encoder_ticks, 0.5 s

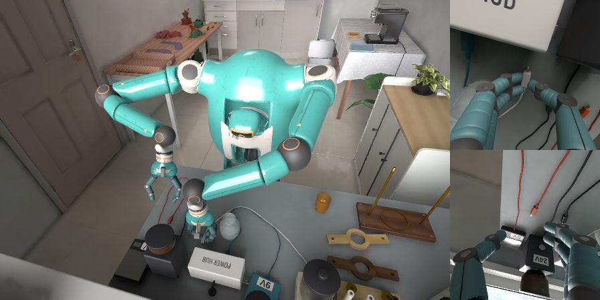R joints 56 78 -67 138 45 -75 -30, 383 -260 113, 43 -3 -90, -31 93 -18, 62, tips 0 -40 145, 12 39 147, -12 39 147. L joints 89 11 -88 64 -96 73 -6, 460 -84 42, 3 2 -100, 19 -98 -1, 4, tips 0 12 144, 12 -10 147, -12 -9 146. Torso joints 482. Base. Camera 881 147 828, -73 -23 -65, -26 96 -5
2687,2938,1291,3622,2562,1198,1707,62,0,-40,145,12,39,147,-12,39,147,3064,2169,1050,2778,958,2882,1979,4,0,12,144,12,-10,147,-12,-9,146,482,0,0,2048

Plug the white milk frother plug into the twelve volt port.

2687,2937,1291,3622,2563,1198,1707,62,0,-40,145,12,39,147,-12,39,147,3051,2254,1044,2843,954,2875,1959,0,0,-15,128,12,13,135,-12,12,135,482,0,0,2048
